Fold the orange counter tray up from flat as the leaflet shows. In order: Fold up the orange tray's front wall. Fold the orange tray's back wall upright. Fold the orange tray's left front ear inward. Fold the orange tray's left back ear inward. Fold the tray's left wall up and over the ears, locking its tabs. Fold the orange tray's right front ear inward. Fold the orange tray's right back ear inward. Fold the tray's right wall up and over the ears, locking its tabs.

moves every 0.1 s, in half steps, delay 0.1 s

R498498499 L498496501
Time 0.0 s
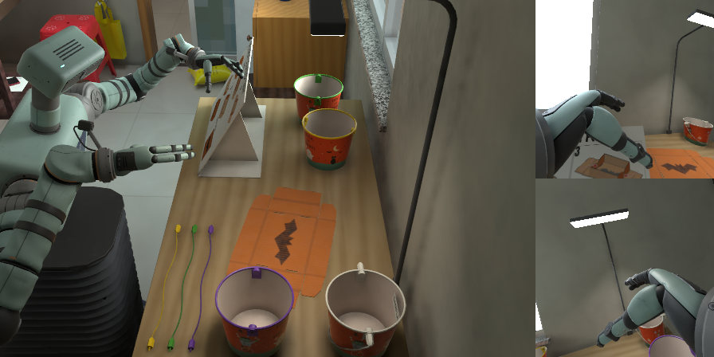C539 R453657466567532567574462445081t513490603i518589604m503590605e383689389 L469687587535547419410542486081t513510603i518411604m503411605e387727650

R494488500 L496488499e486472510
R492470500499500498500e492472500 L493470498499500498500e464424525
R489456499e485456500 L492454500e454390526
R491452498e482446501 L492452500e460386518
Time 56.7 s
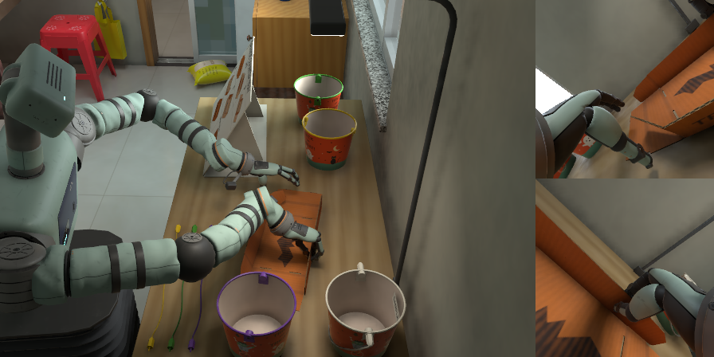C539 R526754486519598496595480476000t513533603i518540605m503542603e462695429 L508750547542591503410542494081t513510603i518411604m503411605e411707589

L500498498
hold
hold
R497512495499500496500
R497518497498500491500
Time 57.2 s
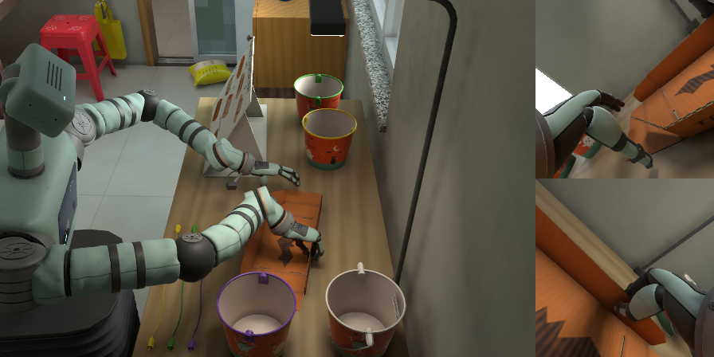C539 R527754486519598496595480477000t513533603i518540605m503542603e462695429 L508750547542591503410542494081t513510603i518411604m503411605e411707589

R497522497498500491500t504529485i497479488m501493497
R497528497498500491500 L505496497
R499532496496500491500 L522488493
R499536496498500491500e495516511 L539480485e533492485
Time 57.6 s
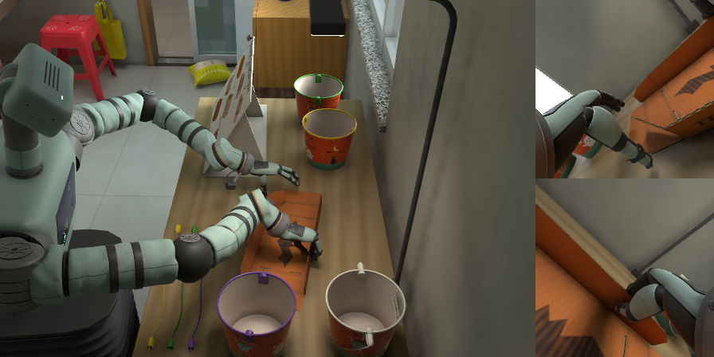C539 R526754487527596494593473477000t512533603i518541605m503542604e462696430 L508749546542591503410542494081t513510603i518411604m503411605e411707589

R501536494499500496500 L542478473
L538480464
L527482459
L514484454
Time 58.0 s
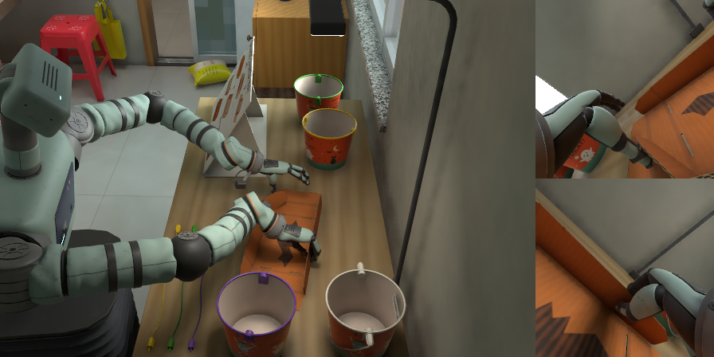C539 R526755487532595493592468477000t512535603i518542605m502543604e461696431 L516745541542591503410542494081t513510603i518411604m503411605e419706584

L498484452
L485488453
L477494461
L473498468e498504500
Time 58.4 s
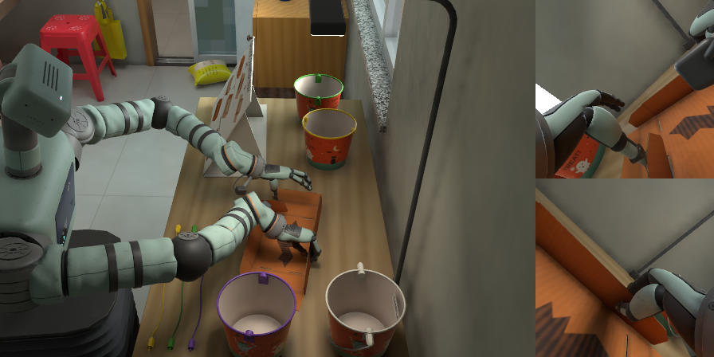C539 R526755487532595493592468477000t512535603i518542605m502543604e461696431 L515742531542591503410542494081t512510603i518411604m503411605e423708581

L479502478t501501500e498500501
L489502487
L496500493
L503496497
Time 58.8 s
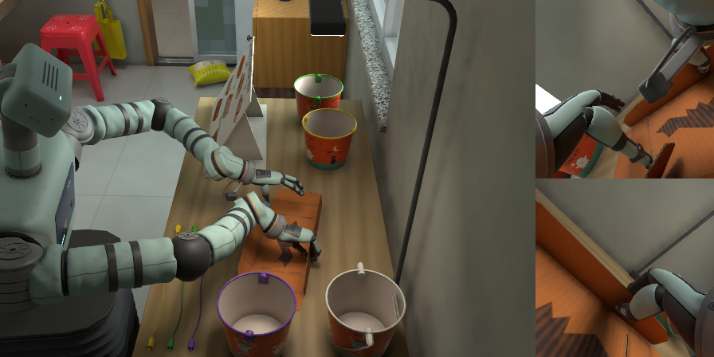C539 R526755487532595493592468477000t512535603i518542605m502543604e461696431 L509742527543590503410543494081t513510603i518411604m503411605e422709581

L506484500
L510470502
L517464506500504506500
L524466510502506515500
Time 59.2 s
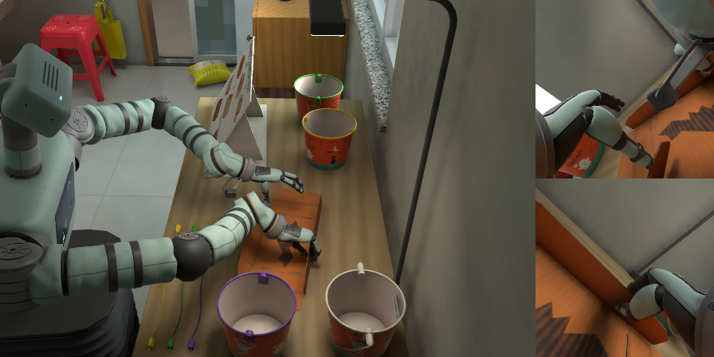C539 R526755487532595493592468477000t512535603i518542605m502543604e461696431 L510738527542591503410542494081t513511603i518411604m503411605e423708581

L532482514502510523500
L539498516503514530500
L543506517502514532500
L545508518502514533500
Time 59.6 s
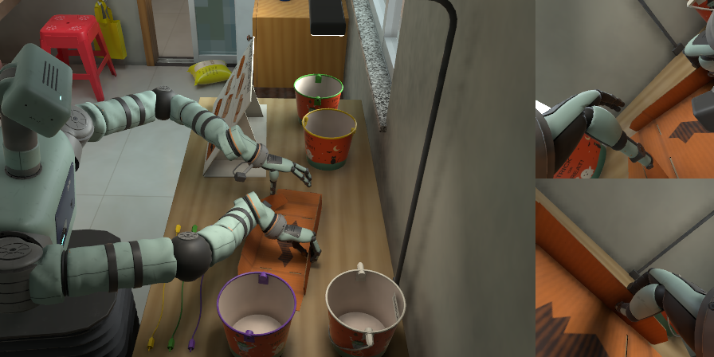C539 R526755487532595493592468477000t512535603i518542605m502543604e461696431 L515734530527596502404527501081t513511603i518411604m503411605e427699580

L545506519502514533500
L543508519504516532500
L543508517504516532500
L541508517503514530500
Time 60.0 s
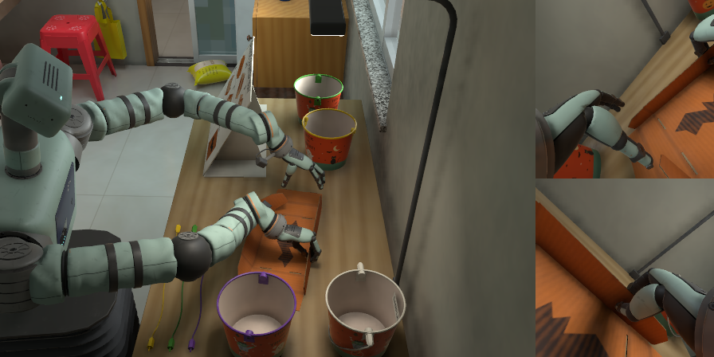C539 R526755487532595493592468477000t512535603i518542605m502543604e461696431 L523736534503600502401502513081t513511603i518411604m503411605e436694573

L535508515502512525500
L528506511503508521500
L517504506501504513500
hold
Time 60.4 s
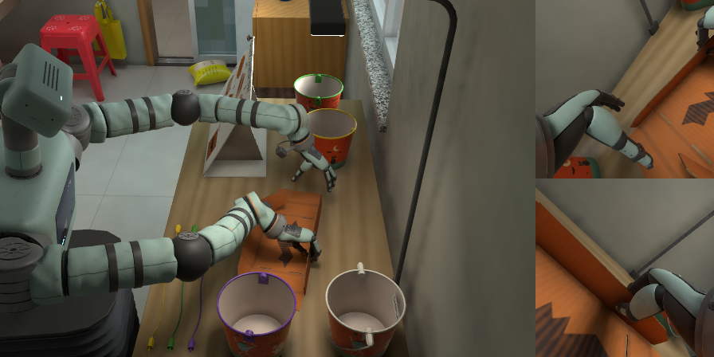C539 R526755487532595493592468477000t512535603i518542605m502543604e461696431 L530737538483598504404482522081t513511603i518411604m503411605e445692560

hold
hold
hold
hold
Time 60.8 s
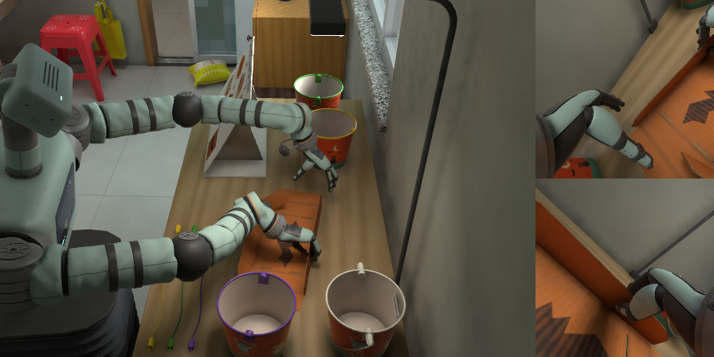C539 R526755487532595493592468477000t512535603i518542605m502543604e461696431 L530738538481598504404481523081t513511603i518411604m503411605e446692559

L505502497
L507506498
hold
hold
hold
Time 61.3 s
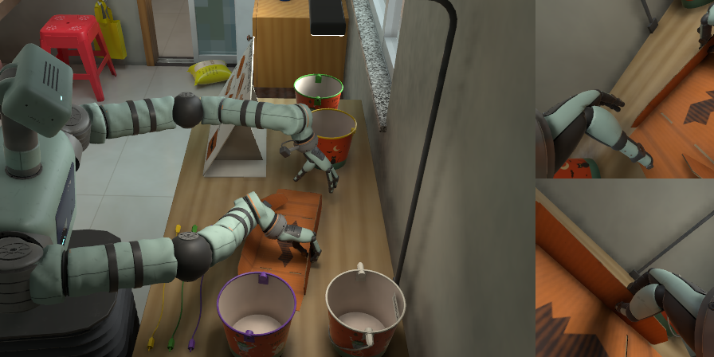C539 R526755487532595493592468477000t512535603i518542605m502543604e461696431 L531738538481598504404481522081t513511603i518411604m503411605e446692558

R506530493 L502528499502502500500
R506526493 L500550502
R506524493 L485542509
R508520494 L468522511
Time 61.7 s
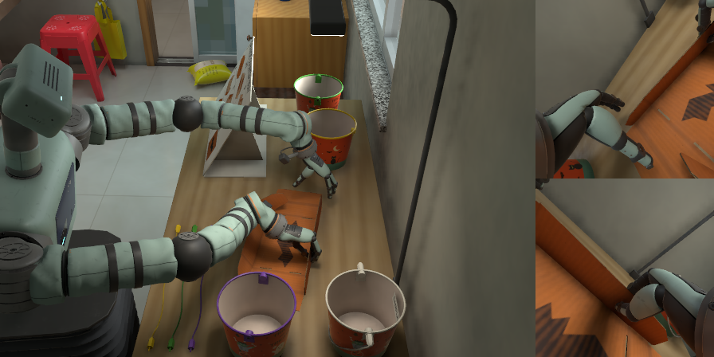C539 R526755487531595493592468477000t512535603i518542605m502543604e461696431 L530745539481598505405481523081t513511603i518411604m503411605e446695558

R506520493 L457506506
L451500496e467494549
L453498480e474490539
L461498467
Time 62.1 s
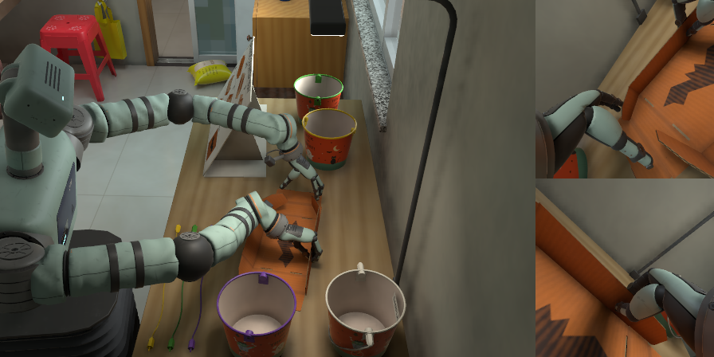C539 R526755486531595493592468477000t512534603i518542605m502543604e462695430 L520746539482598505404481523081t513511603i517409603m503411605e439696569

L472498456
L484500449i503503502
L501500447
L512502452i504500500
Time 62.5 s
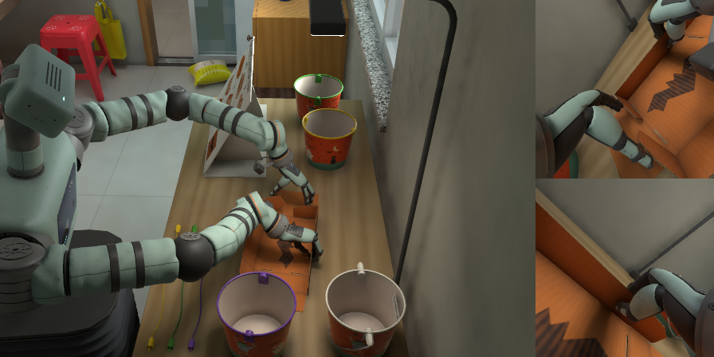C539 R527755486531595493592468477000t511535603i518542605m502544605e462695430 L514746531482598505404481522081t513511603i513413604m503411605e437695572

L516502461
L514502477i505498499
L509500490i502498500
L503496497i499499500
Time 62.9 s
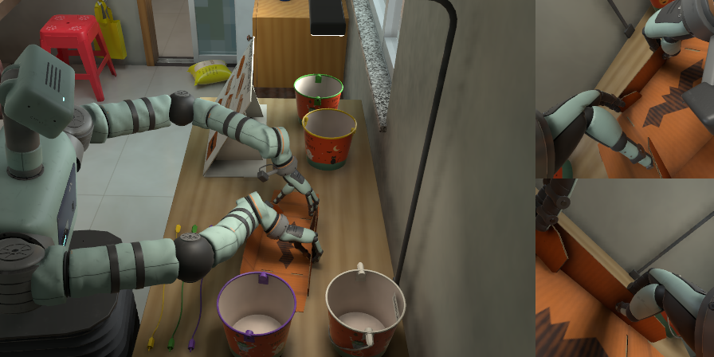C539 R527755486531595493592468477000t511535603i518542605m502544605e462695430 L517746524482598505405481523081t513511603i520412604m503412606e441696567

L500482500m501497499
L499470504500500500500
L500464510500494500500m500499500
L500464515500484498500
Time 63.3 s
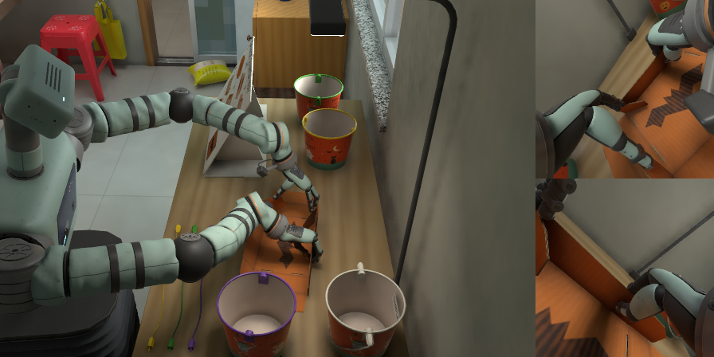C539 R527755486531595493592468477000t511535603i518542605m502544605e462695430 L516742525482598505404481522081t513511603i518411604m503410605e441694568

L504478516501474496500
L508494518501468496500
L510502519500466498500
L510502519501464496500
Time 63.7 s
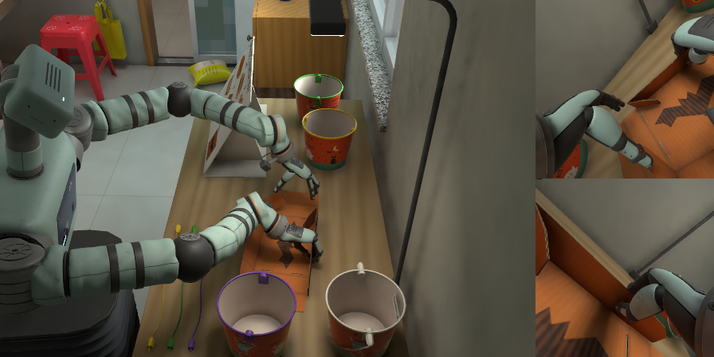C539 R527755486531595493592468477000t511535603i518542605m502544605e462696430 L517738529484599501401484502081t513511603i518411604m503410605e440690569

L510500519503464497500
L511500521503464497500
L509502521501464496500
L510502519501464496500
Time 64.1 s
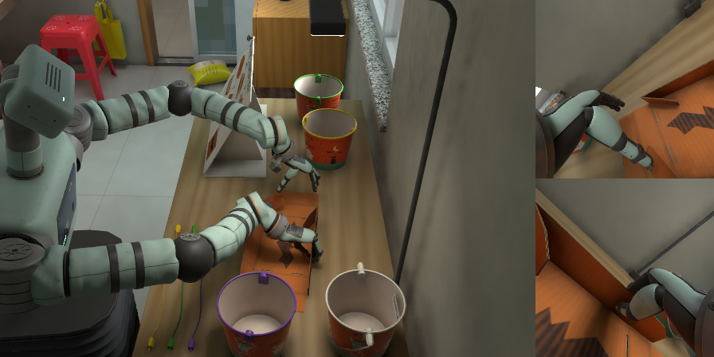C539 R527755486531595493592468477000t511535603i518542605m502544605e462696430 L519738534487599498404487474081t513511603i518411604m503410605e440689569

L510502519501464496500
L509504521501464494500
L512510528503466495500
L514518536503468497500
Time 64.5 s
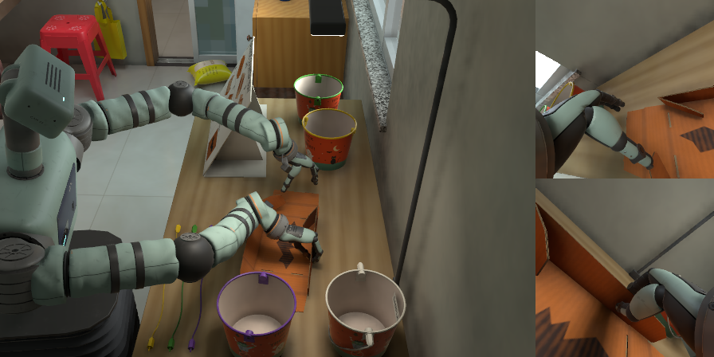C539 R527755486531595493592468477000t511535603i518542605m502544605e462696430 L521739539491600495415490449081t513511603i518411604m503410605e441689568

L513534549500480498500
L513546555500492500500
L513542549
L510532535
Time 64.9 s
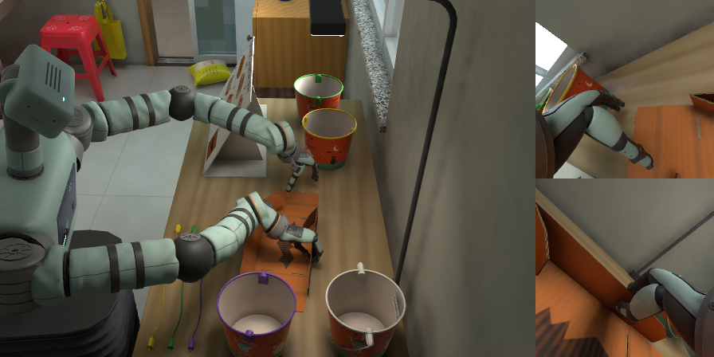C539 R527755486531595493592468477000t511535603i518542605m502544605e462696430 L524747550493600495422491438081t513511603i518411604m503410605e441692568

L506518518
hold
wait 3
L500498500
hold
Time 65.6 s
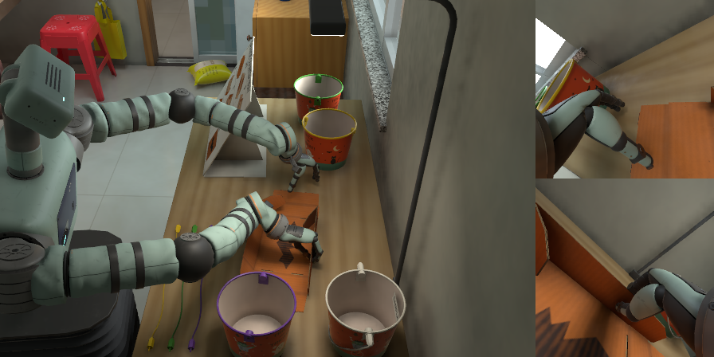C539 R527755486531595493592468477000t511535603i518542605m502544605e462695430 L525750553493600495422491438081t513511603i518411604m503410605e440694568

L500500498
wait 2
Lt499505498i500504501m500506500
Lt498512494i500509502m500517501
Lt498514493i501517503m500517501
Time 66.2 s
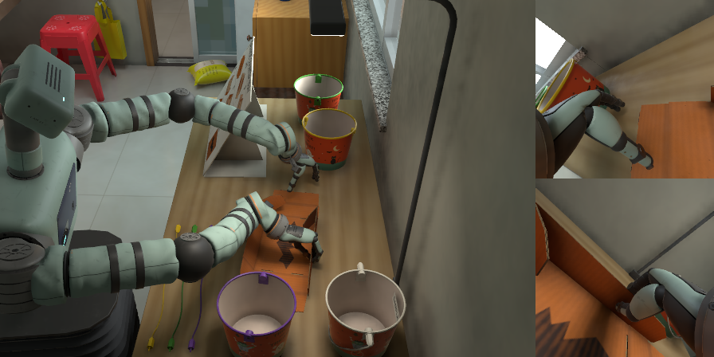C539 R527755486531595493592468477000t511535603i518542605m502544605e462695430 L524750553493600495422492438081t513512603i518412604m503411605e440694568

Li500518502m500515500
Li500518501m500514500
Li500513499m500513499
Li500510498m500512499
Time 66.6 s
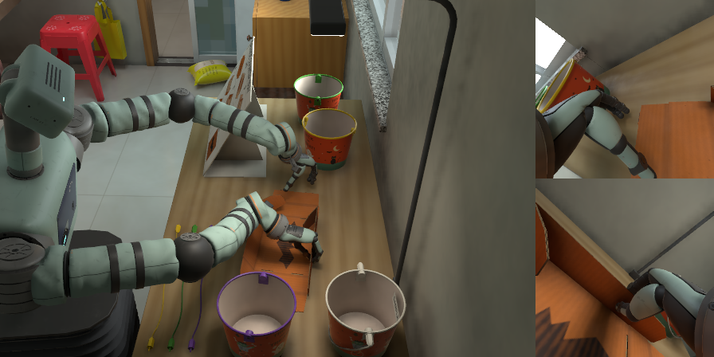C539 R527755486531595493592468477000t511535603i518542605m502544605e462695430 L524750553493600495422492438080t511525596i518432607m503431606e440694568

Li500506498
Li500504499
hold
hold
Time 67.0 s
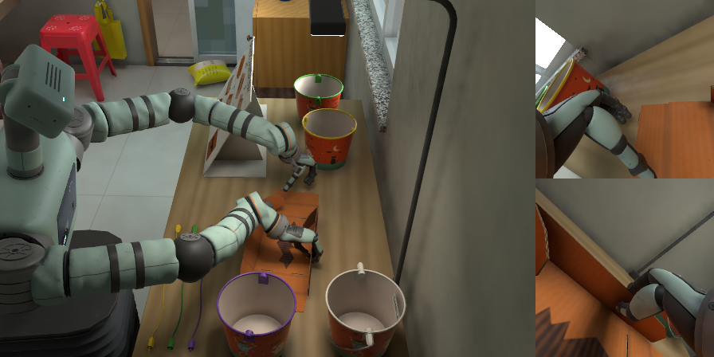C539 R527755486531595493592468477000t511535603i518542605m502544605e462695430 L524750553493600495422492438069t511525596i518443605m503443605e440694568

R503518497500500506500
R505516495503500513500
R507514496502500517500 L500498498
R507512496502500517500 L500498498
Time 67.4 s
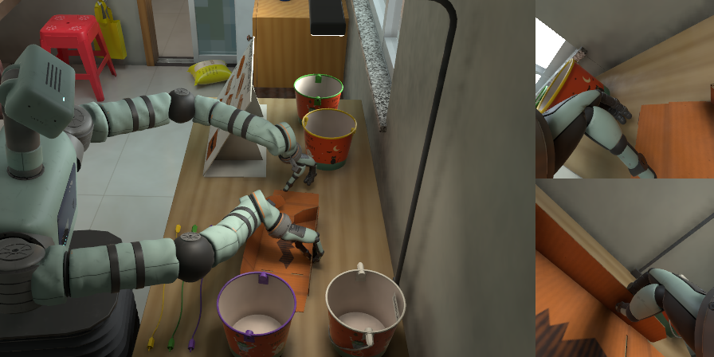C539 R527755486525597494594474477000t511535603i518542605m502544605e462695430 L524750553493600495422491438069t511525596i518444605m503443605e440694568

R505510497503500513500
R503508497501500511500
hold
hold
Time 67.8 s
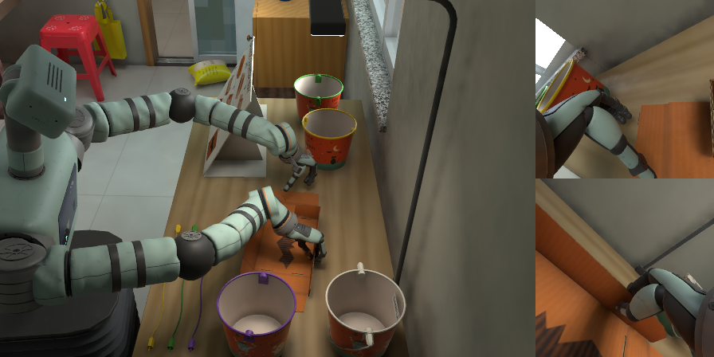C539 R528754486516599495596484476000t511534603i518542605m502544605e462695431 L525750553493600495422491438069t511525596i518444605m503443605e440694568

hold
hold
R495488497499500489500 L514520512500496500500
R490468498498500477500 L524538520500492500500
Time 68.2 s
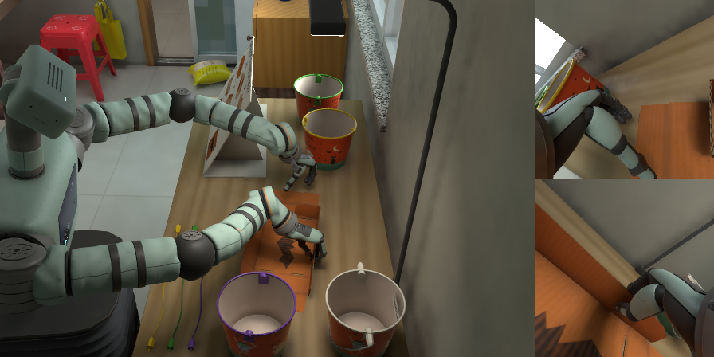C539 R528754486516599495596483476000t511534603i518542605m502544605e462695431 L525751554493600495422491438069t511525596i518444605m503443605e440694568

R488462499498500475500 L516530512500494500500
R485468500497500479500t505527485m502490494 L500514498
R488480499497500487500 L493504486500498498500
L493500480
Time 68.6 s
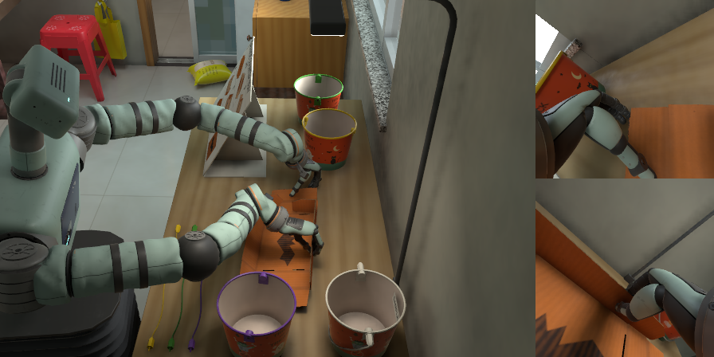C539 R526748486533594493591466477000t511534603i518542605m503544605e463691428 L528757556493600494425491435069t511525596i518444605m503443605e442698565

L495498480
L496496483500502500500e506496491
R501504496501500504500 L496492491503506497500
R501508496502500509500 L494486499506512493500
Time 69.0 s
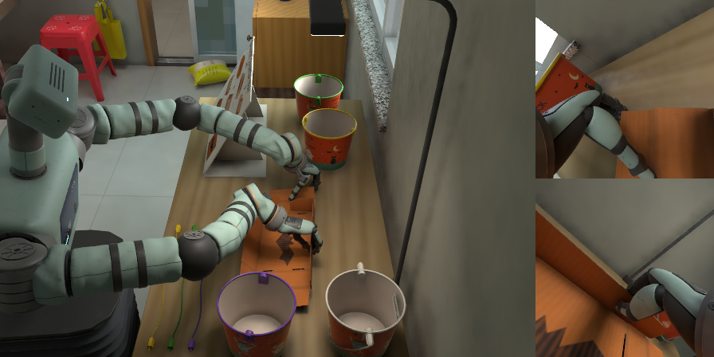C539 R526748486533594493591466477000t511534603i518541605m504544605e463691428 L528757552494600495424492436069t511525596i518444605m503443605e442697564

R503514497503500513500 L493480496505514495500
R507522496502500517500 L494472492503512495500
R505528495503500519500 L495466488504512493500
R503528497504500517500 L495464486504514493500
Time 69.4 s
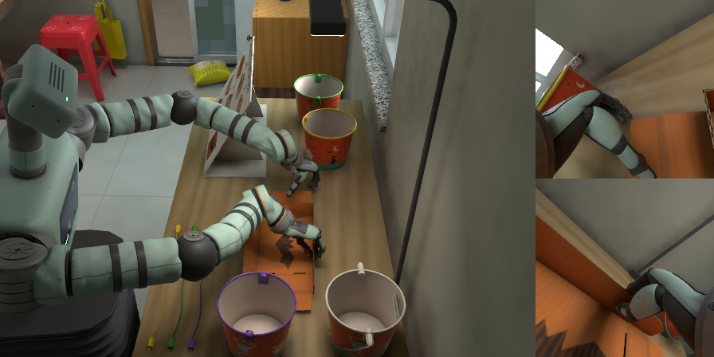C539 R528752486522597494595477477000t511535603i518541605m504545605e463693429 L527753551498600499418498443069t511525596i518444605m503443605e440695568

R501518496 L493462478504514493500
R499508498501500502500 L492462475506516491500
L493466471506518491500
L492468465504516491500
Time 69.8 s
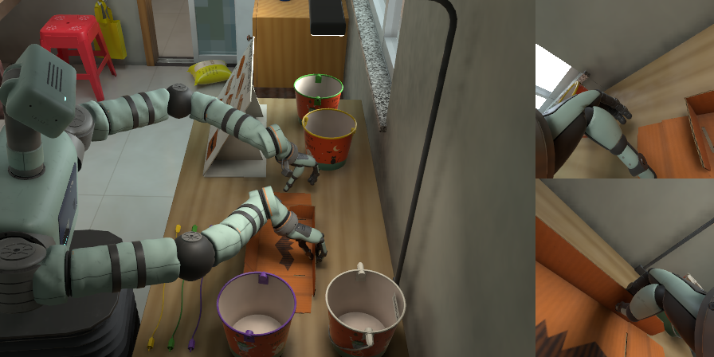C539 R528754486516599495596483476000t511535603i518541605m504545605e462695431 L526745547505600503412506453069t511525596i518444605m503443605e438692571

Rt507526485m500489493 L488466456504516491500
L485466451504516491500
L489478468501510494500
L497490489
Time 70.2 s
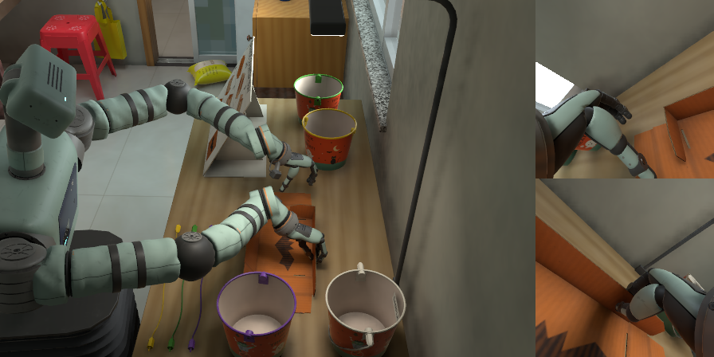C539 R528754486516599496596484476000t511535602i518541605m502545605e462695431 L524738538513599505408514464069t511525596i518444605m503443605e437690573

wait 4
L499498498
hold
hold
L496488507500494502500
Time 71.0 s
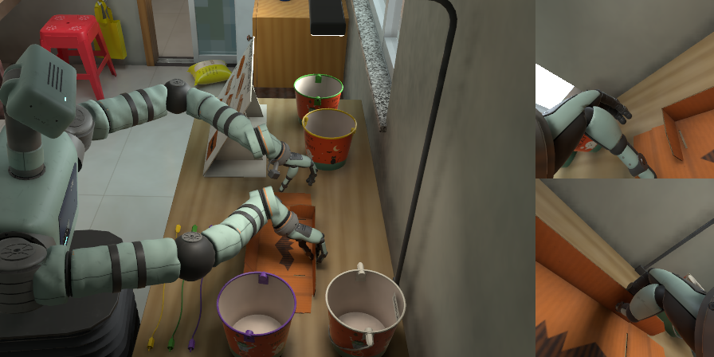C539 R528754486516599496596484476000t511535602i518541605m502545604e462695431 L523738538513599505407514465069t511525596i518444605m503443605e437690573

L492480516497488505500
R497508497 L489488528494480509500e500482502
L486498538493474513500
L486500540492472515500
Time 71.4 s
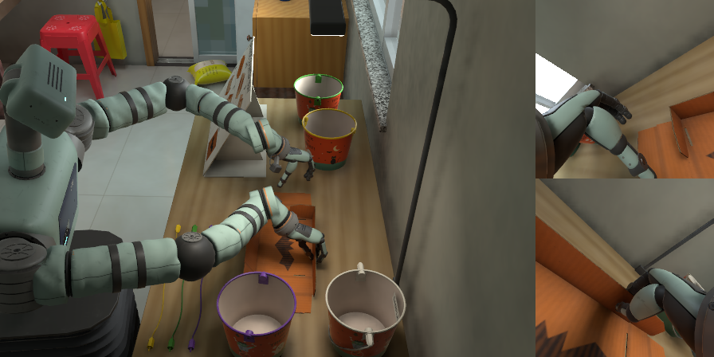C539 R528754486516599496596484476000t511535602i518541605m502545604e462695431 L522736542509600503411509456069t511525596i518444605m503443605e436687574

L485502542492472515500
L485506544492470515500
L487516544493472513500
L491538535496480509500
